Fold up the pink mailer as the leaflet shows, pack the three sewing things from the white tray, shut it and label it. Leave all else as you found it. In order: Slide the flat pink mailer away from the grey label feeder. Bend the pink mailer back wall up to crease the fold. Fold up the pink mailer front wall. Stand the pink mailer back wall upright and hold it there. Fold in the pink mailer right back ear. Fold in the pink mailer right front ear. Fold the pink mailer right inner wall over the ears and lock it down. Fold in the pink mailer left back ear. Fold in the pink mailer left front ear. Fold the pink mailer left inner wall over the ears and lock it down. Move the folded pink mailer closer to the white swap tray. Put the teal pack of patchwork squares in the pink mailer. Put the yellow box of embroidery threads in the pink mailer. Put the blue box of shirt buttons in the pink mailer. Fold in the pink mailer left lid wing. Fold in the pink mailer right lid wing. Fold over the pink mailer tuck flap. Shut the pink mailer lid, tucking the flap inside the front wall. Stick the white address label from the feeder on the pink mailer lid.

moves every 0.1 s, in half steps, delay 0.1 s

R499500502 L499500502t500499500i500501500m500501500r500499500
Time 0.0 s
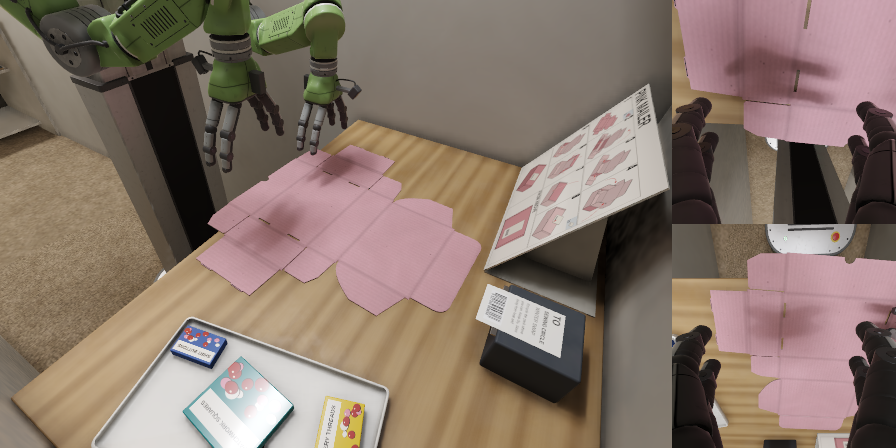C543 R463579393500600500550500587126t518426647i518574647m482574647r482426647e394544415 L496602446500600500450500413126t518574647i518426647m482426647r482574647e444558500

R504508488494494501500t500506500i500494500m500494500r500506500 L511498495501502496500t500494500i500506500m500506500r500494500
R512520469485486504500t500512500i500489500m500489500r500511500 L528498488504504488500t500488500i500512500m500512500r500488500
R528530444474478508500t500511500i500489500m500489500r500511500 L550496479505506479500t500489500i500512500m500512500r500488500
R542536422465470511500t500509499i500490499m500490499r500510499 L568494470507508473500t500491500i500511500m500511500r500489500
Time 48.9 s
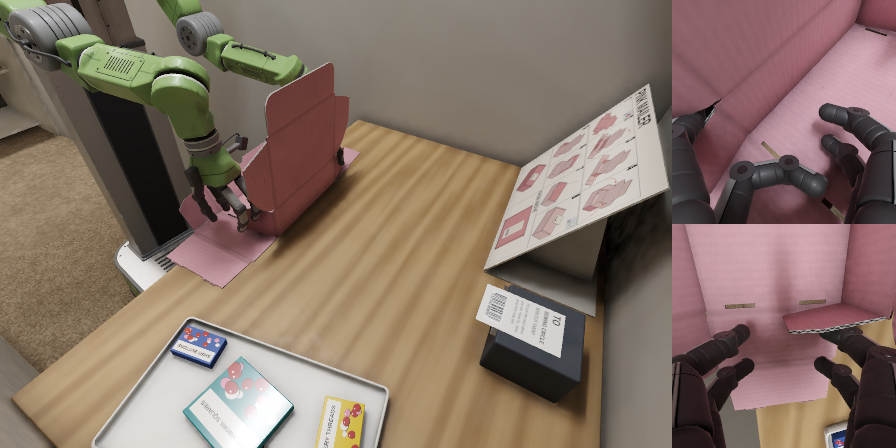C543 R452614383514599495586486450061t519462647i518540647m482538647r482462647e377545423 L491617431525562425403517482086t518537640i518435646m482522598r482546647e410566515

R526504536497500493500i500497499
R526506529501500481500
R528508523503500475500
R530506517504500474500
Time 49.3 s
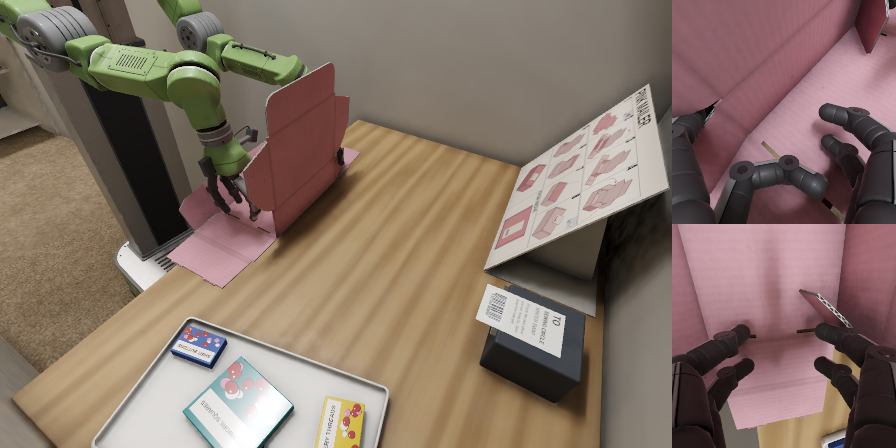C543 R457614391521597493584478450058t519462647i518536646m482538647r482462647e376547427 L491617431525562425403517482086t518537640i518435646m482522598r482546647e410566515

R531506512505502476500
R530506507502502480500i500502501
R526506504503502482500
R520504502501502486500
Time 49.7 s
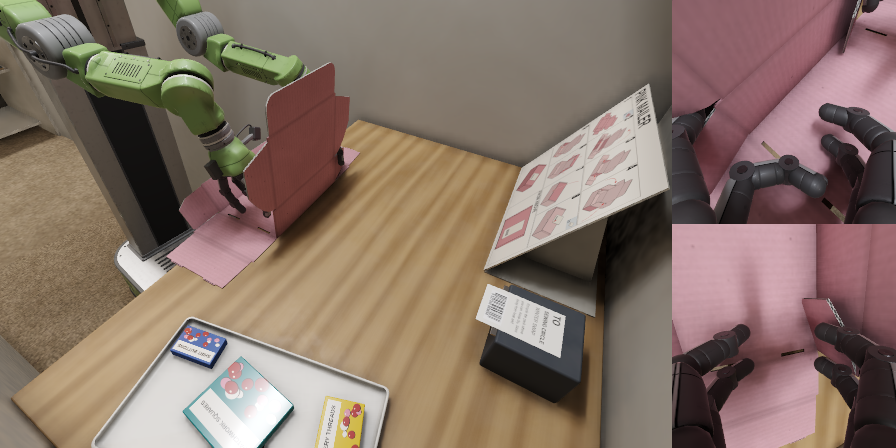C543 R464615393537593495578466448058t519462647i518536646m482538647r482462647e372551429 L491617431525562425403517482086t518537640i518435646m482522598r482546647e410566515

R513504499i500502500
R506502499500500497500i500502500
hold
R503498500i500503500
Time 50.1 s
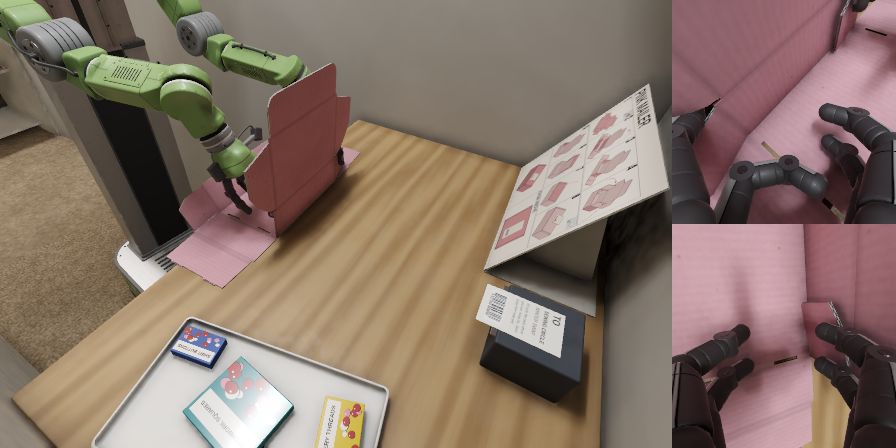C543 R466615393542591495576462448059t519462647i518537647m482538647r482462647e371552430 L491617431525562425403517482086t518537640i518435646m482522598r482546647e410566515

R498478499500500503500
R491454496500498507500
R468438487501498513500
R445434477500500517500
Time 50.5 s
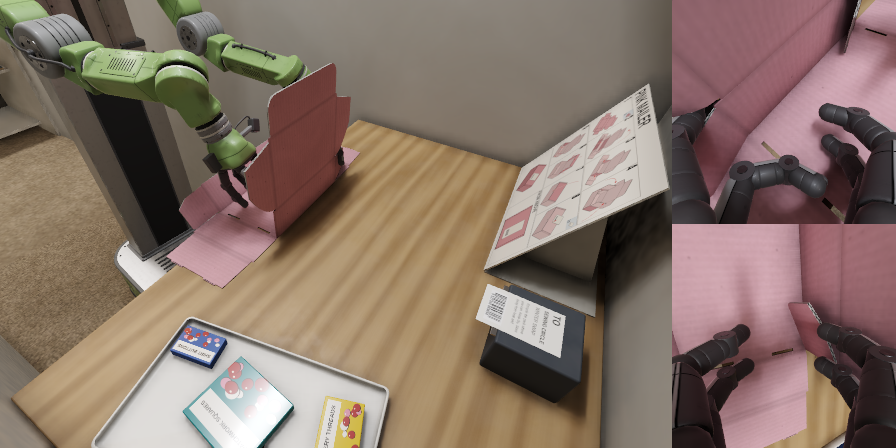C543 R464608393539592495578464448060t519462647i518539646m482538647r482462647e371551429 L491617431525562425403517482086t518537640i518435646m482522598r482546647e410566515

R425444471500500517500i500499500
R413460467499498519500i500499500
R403476470499498519500
R403492477499498519500
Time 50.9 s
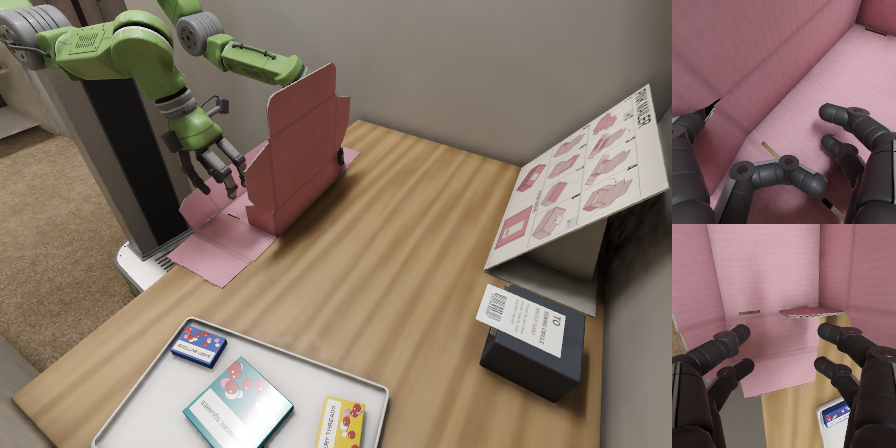C543 R447598387528596495582473449060t519462647i518539647m482538647r482462647e365547429 L491617431525562425403517482086t518537640i518435646m482522598r482546647e410566515

R413524491499498519500
R431556500499498519500
R462586502499500519500
R492592497500500517500
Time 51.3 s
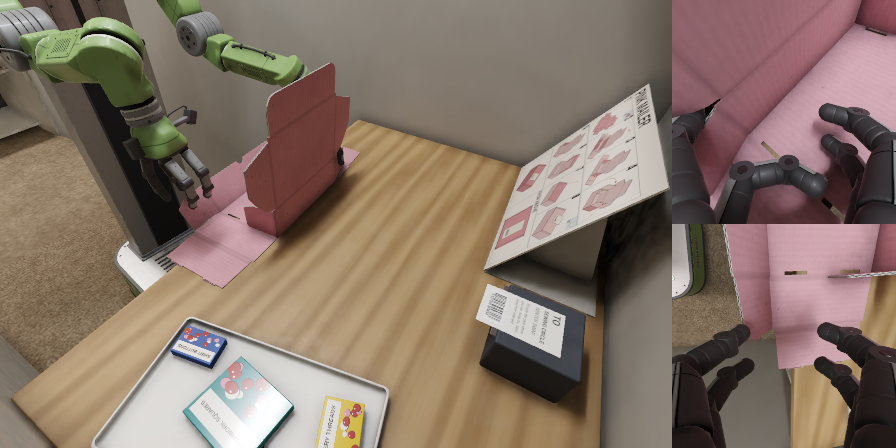C543 R430604385517598494585482450060t519462647i518538647m482538647r482462647e357549432 L491617431525562425403517482086t518537640i518435646m482522598r482546647e410566515

R517552490
R532502483497500500500
R541472485493500493500
R543466492492500487500
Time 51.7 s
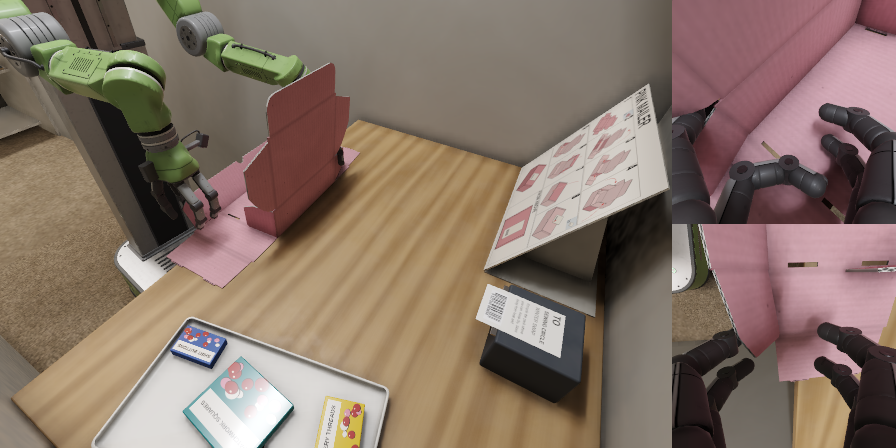C543 R433612382512599493586486450061t519461647i518538647m482538647r482462647e361550429 L491617431525562425403517482086t518537640i518435646m482522598r482546647e410566515

R546468501492500487500
R548470512492500487500
R545476523492500487500
R539482531493500485500t500502499
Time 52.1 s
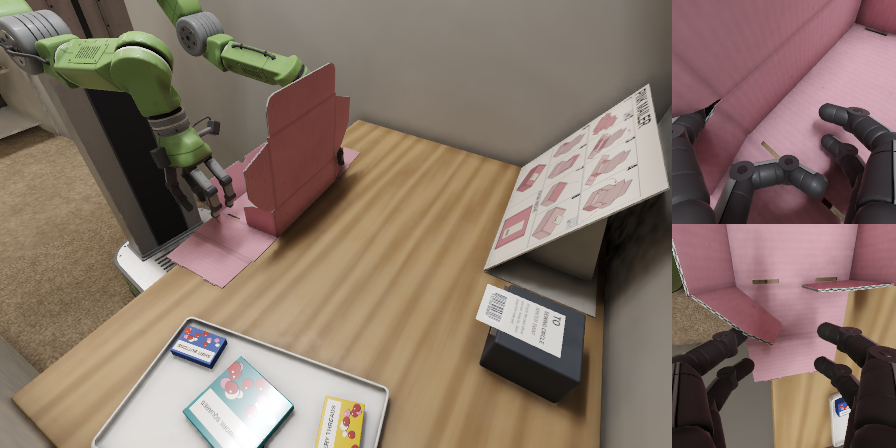C543 R442605383522597487584475452061t518461647i518538647m482538647r482462647e363549430 L491617431525562425403517482086t518537640i518435646m482522598r482546647e410566515

R534490535495500489500
R529496538496500495500
R524500539
R517504542502500501500
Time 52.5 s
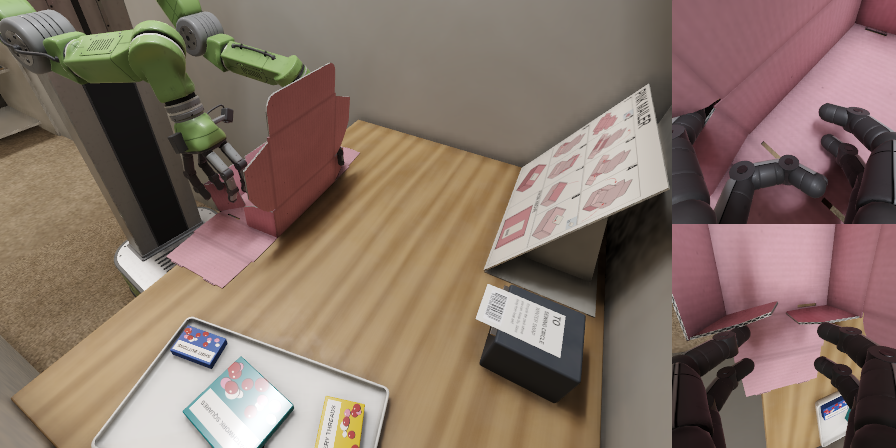C543 R449603391528595483582468453060t518462646i518538647m482538647r482462647e363550433 L491617431525562425403517482086t518537640i518435646m482522598r482546647e410566515

R510508537505500504500
R503504530504500505500e503504507
R502470511
R503440492
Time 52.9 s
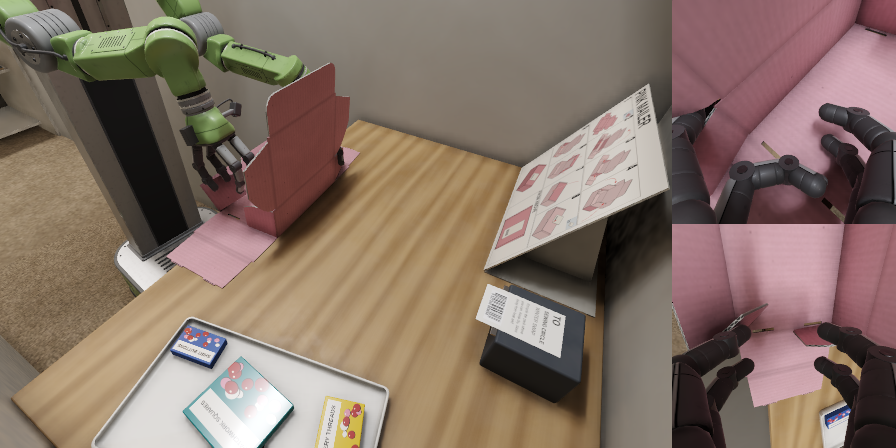C543 R450603398526596485583470452059t518463646i518538647m482538647r482462647e363550435 L491617431525562425403517482086t518537640i518435646m482522598r482546647e410566515

R502450487t500499501
hold
hold
hold
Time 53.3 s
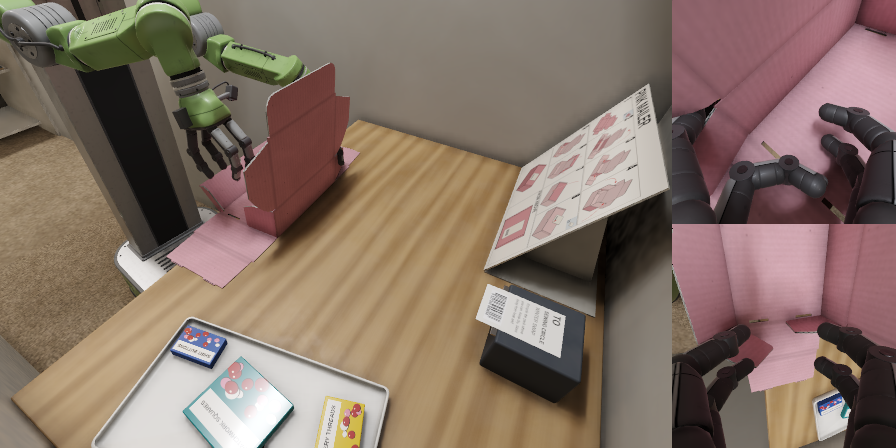C543 R450595396526596485583470452060t518462647i518538647m482538647r482462647e364547435 L491617431525562425403517482086t518537640i518435646m482522598r482546647e410567515

hold
hold
R504502498
R506504499
hold
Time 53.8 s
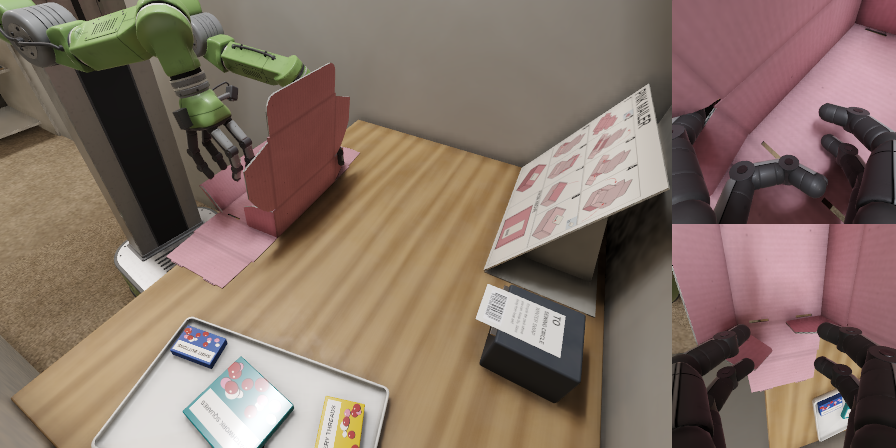C543 R450595396525596485583471452060t518462647i518538647m482538647r482462647e365547434 L491617431525562425403517482086t518537640i518435646m482522598r482546647e410567515

hold
R503500500
hold
R492500477503500502500t500494500i500505500m500506500r500495500
R474502440508500506500t500489500i500511500m500511500r500489500
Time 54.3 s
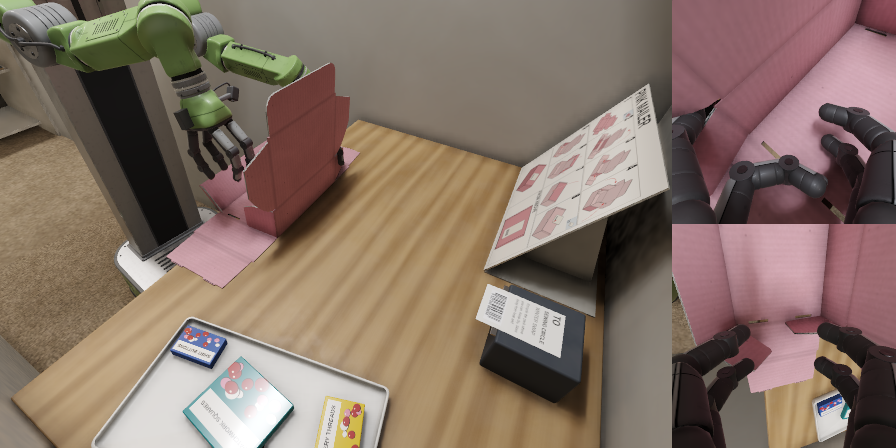C543 R450595395525596486583471452062t518461647i518539647m482539647r482461647e365547434 L491617431525562425403517482086t518537640i518435646m482522598r482546647e410567515

R458504415512500511500t500484500i500516500m500516500r500484500
R446512411513500512500t500483500i500518500m500518500r500482500
R437522423513500512500t500483500i500518500m500518500r500482500
R427536440513500512500t500484500i500518500m500518500r500482500
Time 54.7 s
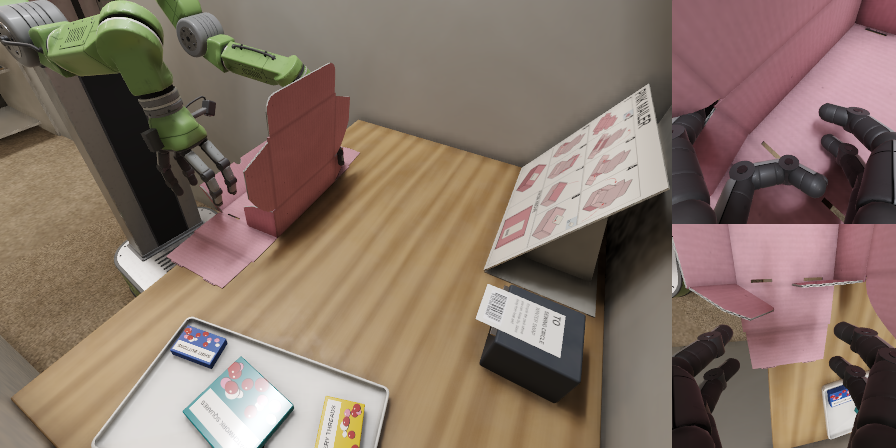C543 R440597379519598494585481450098t518443647i518557647m482556647r482443647e366545427 L491617431525562425403517482086t518537640i518435646m482522598r482546647e410567515

R421544453513500509500t500487499i500515499m500515499r500486499
R415550464515500503500t500492499
R415552468514500495500t500496500i500503500r500497500
R415554471513498492500t500498500
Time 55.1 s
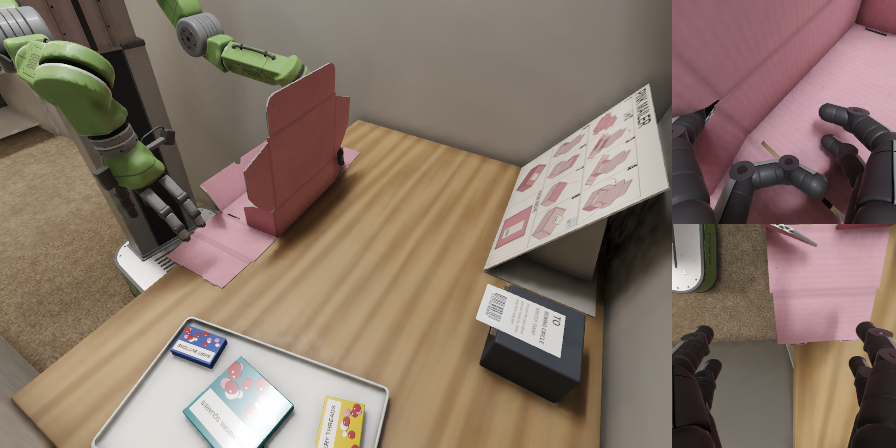C543 R423606370515599505585490449126t518427646i518574646m482574646r482427646e361546422 L491617431525562425403517482086t518537640i518435646m482522598r482546647e410567515

R423562474510498490500
R435576480505498486500
R455586490502498484500
R478586499501496486500
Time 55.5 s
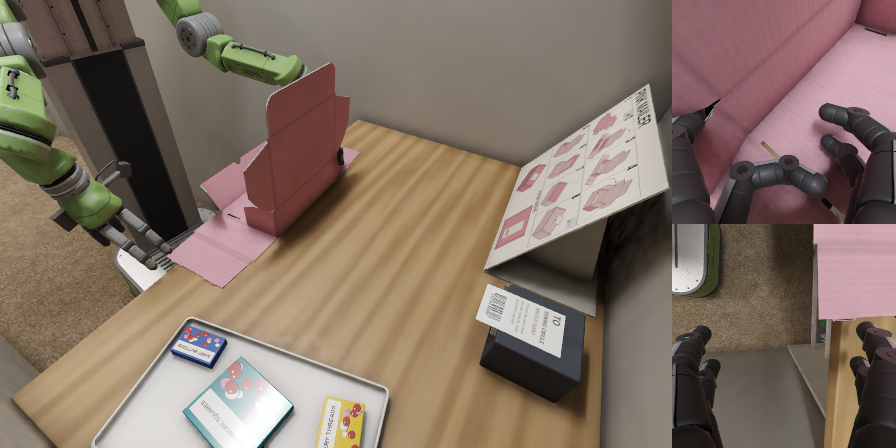C543 R406623365526596512585483450126t518426647i518574647m482574646r482426647e349554422 L491617431525562425403517482086t518537640i518435646m482522598r482546647e410567515

R495574504501496488500
R504556505501498491500
R505536504
R503516502500500497500
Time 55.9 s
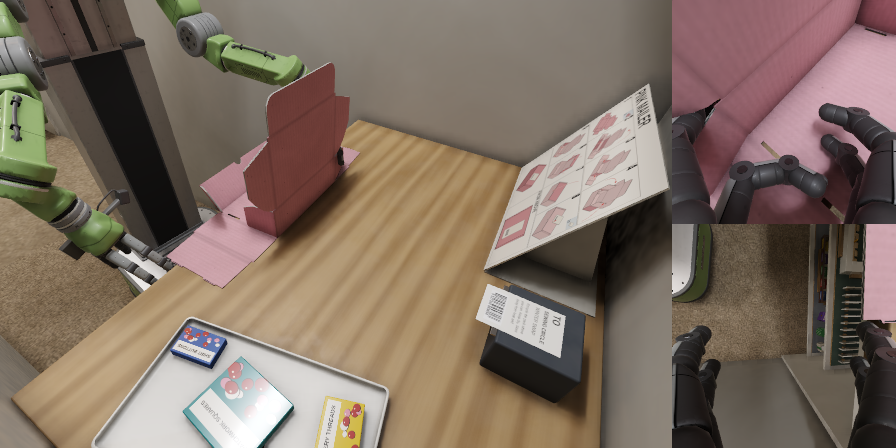C543 R405635366532594513585478451126t518426647i518574647m482574646r482426647e348558422 L491617431525562425403517482086t518537640i518435646m482522598r482546647e410567515

hold
hold
hold
hold
R509504511
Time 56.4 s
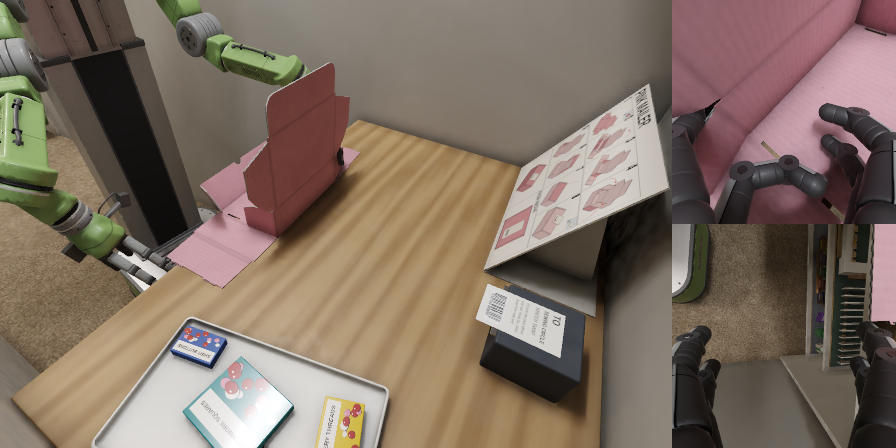C543 R405636366533594513584477451126t518426647i518574647m482574646r482426647e348559422 L491617431525562425403517482086t518537640i518435646m482522598r482546647e410567515

R516502522
R515482521500500503500
R513458517502500504500
R515442521504498508500
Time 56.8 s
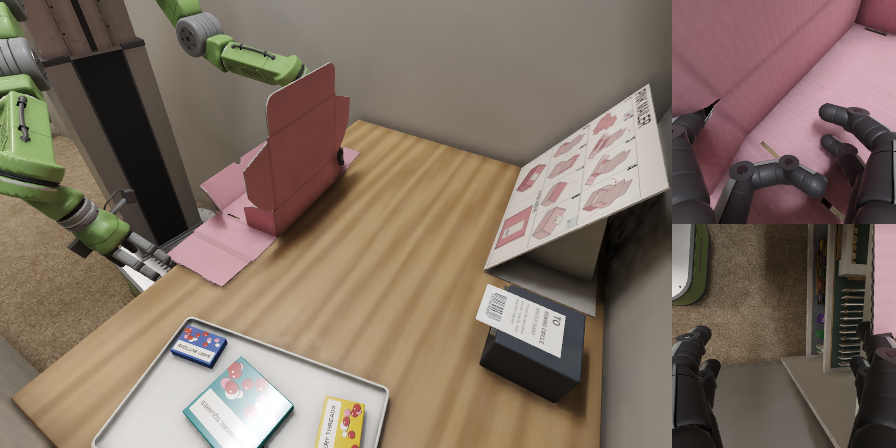C543 R407634368532594513584478450126t518426647i518574647m482574646r482426647e348559424 L491617431525562425403517482087t518537640i518435646m482522598r482546647e410567515

R516434522505496514500 Lr500508499
R519430521503496517500e517474497 Lr500513498
R524432525500498517500e517478500 Lr500517498
R527438527499498512500 Lr500517498
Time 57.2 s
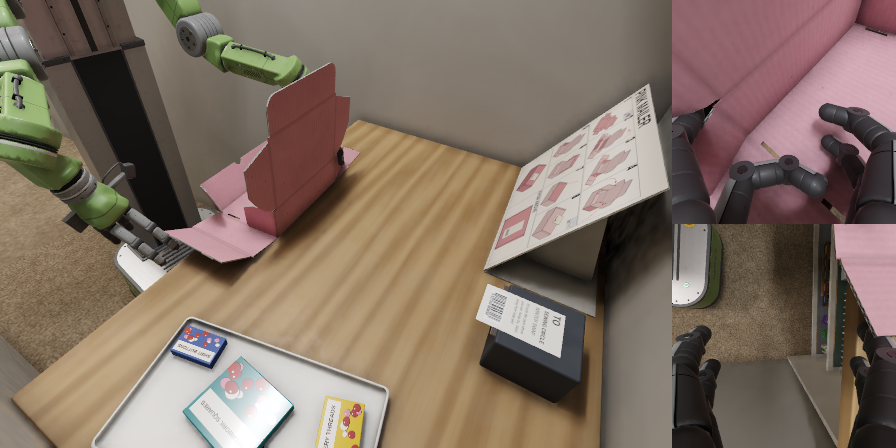C543 R409621372526595515585485450126t518426647i518574647m482574646r482426647e349554425 L491618431525562425403517482087t518537640i518434646m482522598r482547646e410566515

R530448527496500505500 Lr500514499
R533458529491506496500 Lr500512500
R537466534487510488500
R544474542483514483500
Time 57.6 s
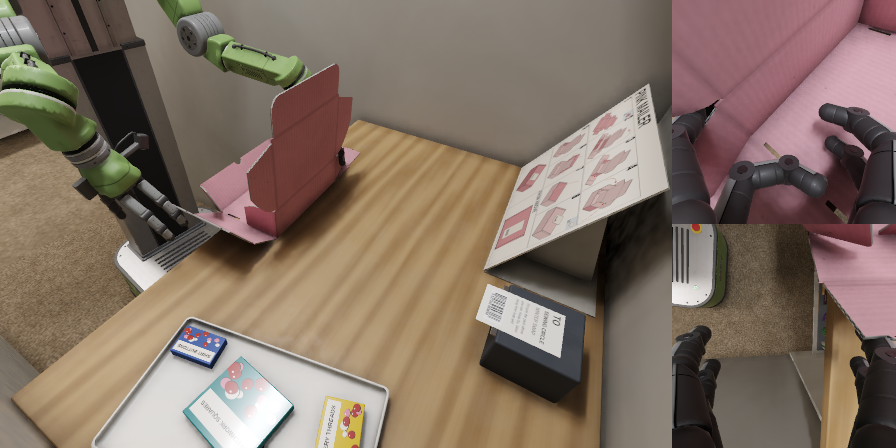C543 R415610377523597511584486448126t518426647i518573647m482574646r482426647e350551428 L492618431526562425403518482086t518537640i518436646m482522598r482550645e411566515

R549480545481518479500
R542486540481516482500i500501499
R534492532483514486500
R530496527485514489500i500502499
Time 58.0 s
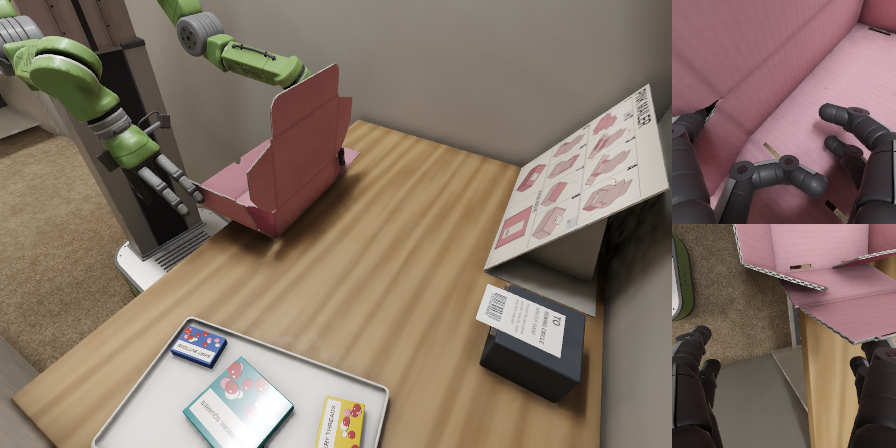C543 R424605386536593495575468442126t518426647i518573647m482574646r482426647e344554439 L492618431526561425403518481086t518537640i518435646m482522598r482549645e411566515

R531496525485514489500
R532498523485512489500
R529502521487512491500
R529504521486514492500
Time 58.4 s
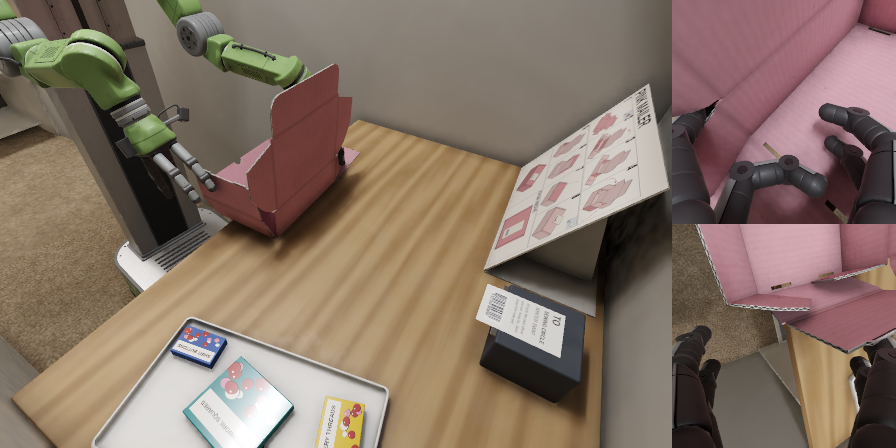C543 R431604390542589481566456439126t518426647i518574646m482574646r482426647e340556443 L492618431526561425403518482086t518537640i518435646m482522598r482549645e410566515

R532502518487512493500
R544502504491506499500
R557500487494500501500
R565498478494496501500
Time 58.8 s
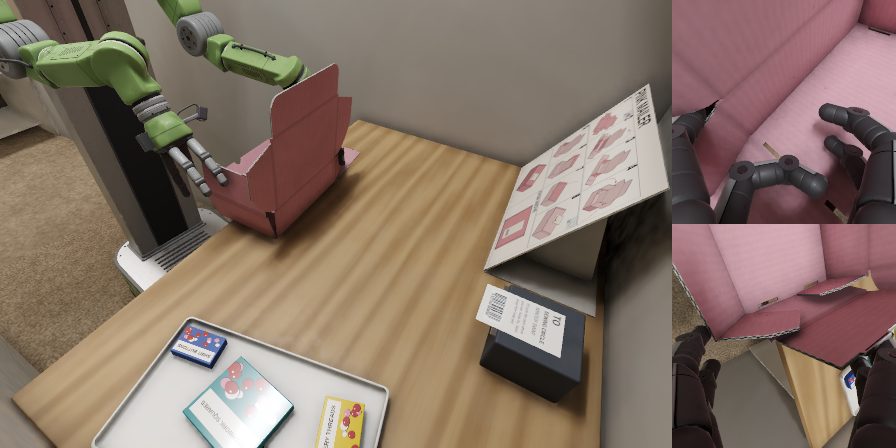C543 R437604393544585471559448438126t518425646i518575646m482574646r482426647e341557444 L492618431526561425403518481086t518537640i518435646m482522598r482549645e410566515

R562500478496492499500i500500501
R544498490496484499500t500503501
R525500503500478500500i500499501
R517500507505478504500t501505502
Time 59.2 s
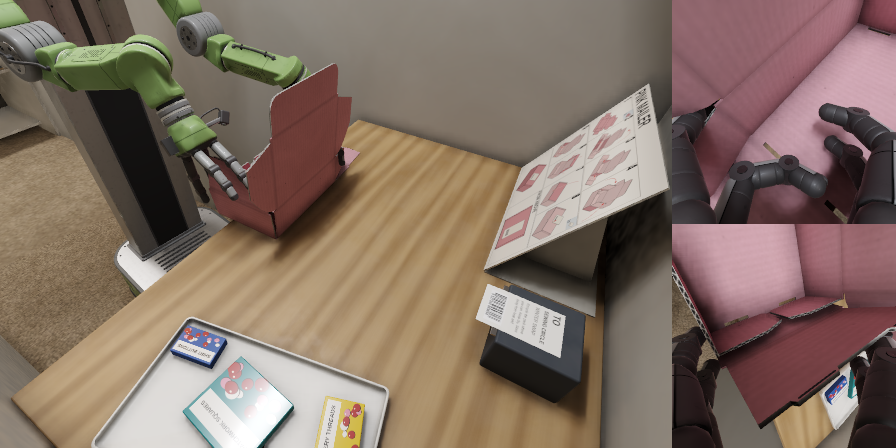C543 R449604389545584471563447444126t518422645i518576646m482574646r482426647e351556439 L492618431526561425403518481086t518537640i518435646m482522598r482549645e410566515

R515500506510484507500t501506502i500498500
R516498504511486508500t501507503
R516498504513486509500t501507503
R515500503515486506500t501507503
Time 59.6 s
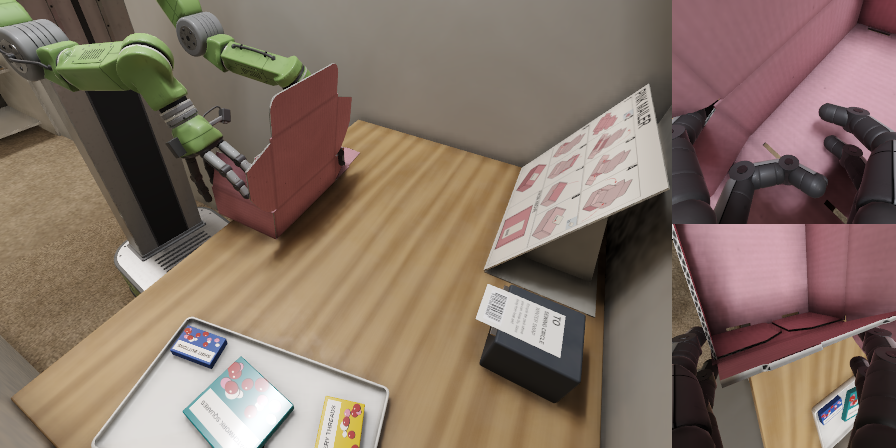C543 R452604391545588482572453450126t518423645i518574647m482574646r482426647e355555437 L492618431526561425403518481086t518537640i518435646m482522598r482549645e410566515

R512504501518486503500t501507503
R510508500516488502500t501508503
R511510498516488502500
R511516498523488502500
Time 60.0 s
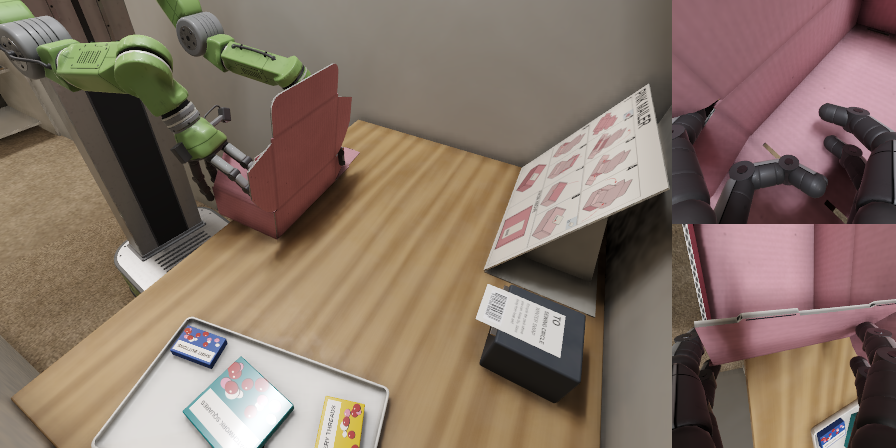C543 R453604391543590495578460453126t518424646i518574646m482574646r482426647e360552432 L492618431526561425403518481086t518537640i518435646m482522598r482548645e410566515

R510524497529490501500t501509503
R507530497526492499500
R504534498518496498500
R502534501t500510503
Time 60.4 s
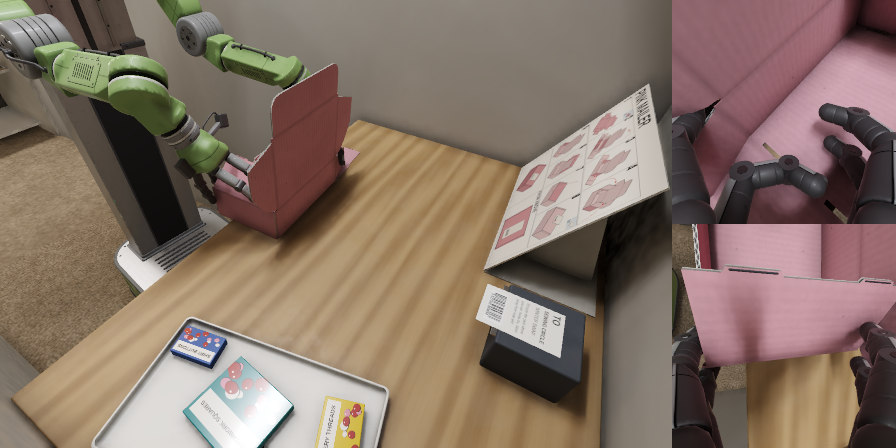C543 R455607391543589514582468453126t519424646i518576645m482574646r482426647e365550426 L492618431526561425403518481086t518537640i518435646m482522598r482548645e410566515

R502532504504500505500i500495503
R504528505496504512500t499510503i500493503
R504526505489508519500t499510503i500492504
R503526507486508527500i500491504m500498501
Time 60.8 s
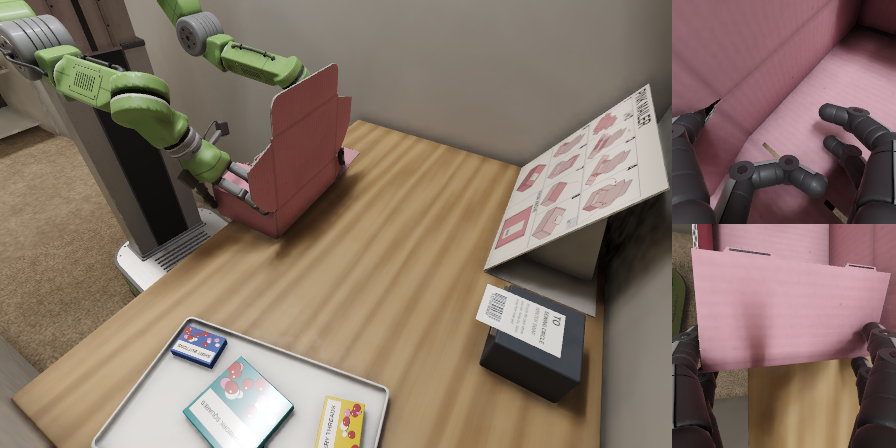C543 R455611392541590517583471453126t520425646i518578645m482576646r482426647e367550424 L492618431526561425403518481086t518537640i518435646m482522598r482548645e410566515

R501526508487508532500m500497502r500499500
R501528508488508538500t499509503i500489504m500496502r500498499
R501530508490506542500t499509503i500488504m500495502
R501530508492504541500t499508503i500487505m500495502
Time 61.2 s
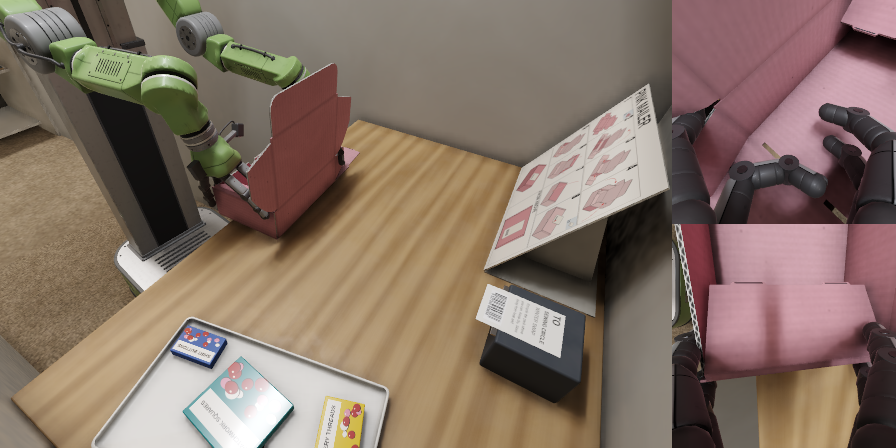C543 R454613392524597506585481451126t519427646i518579645m482576646r482426647e373547426 L492618431526561425404518481086t518537640i518435646m482522598r482548645e410566515

R500528507494504540500i500487505
R501524506495504531500t500507503i500489504m500495502
R502518504494502523500t500507503
R502516501489502519500
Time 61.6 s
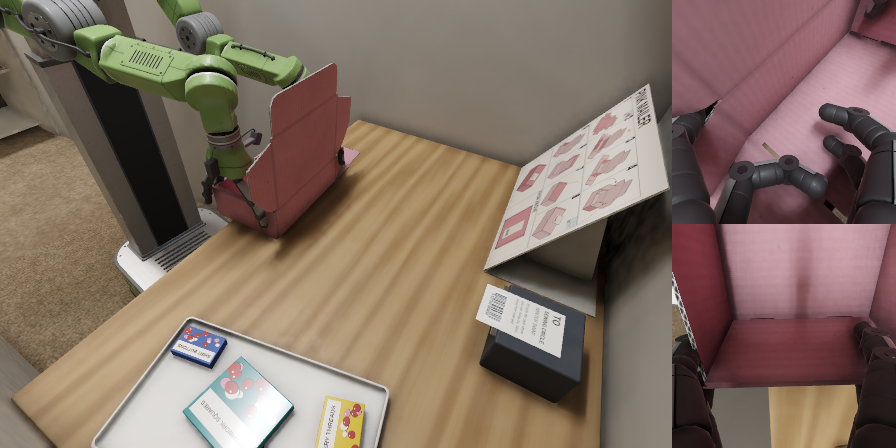C543 R453616393500600500587500451126t517427646i518571648m482574646r482426646e385540424 L492618431526561425403518481086t518537640i518435646m482522598r482548645e410566515

R500512497484502518500t501507503i500496501
R500512497480502518500i500497500
R499510494478502516500t501508504i500498500
R499508494478500514500t501509504i500499500
